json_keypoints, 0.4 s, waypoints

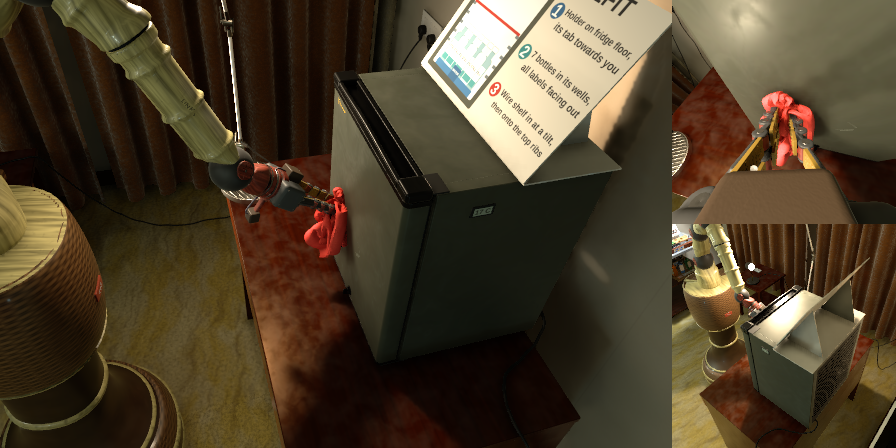R 723 22 1000, 70 29 -65, 38 -92 0, 14. Base. Camera 561 -840 1780, 15 71 -69, 98 -17 5
{"arm": {"points": [638.8, -12.6, 1078.2, 716.7, 37.9, 1000.3, 729.7, 6.5, 1000.3]}, "base": [0.0, 0.0, 0.000]}

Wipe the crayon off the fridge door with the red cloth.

{"arm": {"points": [639.4, 3.3, 1072.0, 718.4, 51.4, 994.2, 729.4, 25.2, 994.3]}, "base": [0.0, 0.3, 0.000]}
